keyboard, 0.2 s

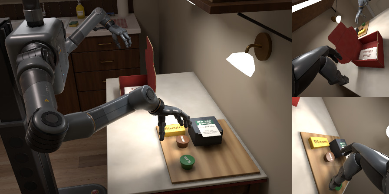R 89 644 870, 22 97 -14, 77 -8 63, 96, tips 17 -13 122, 29 106 123, 6 106 125, -18 106 121. L -151 535 1591, 33 94 -9, -73 31 61, 62, tips 17 -8 124, 27 -86 125, 6 -86 125, -13 -40 67. Base. Camera 770, -1 49 87, 100 3 0

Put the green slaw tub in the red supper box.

R> d25 f1 s41 e5 l2
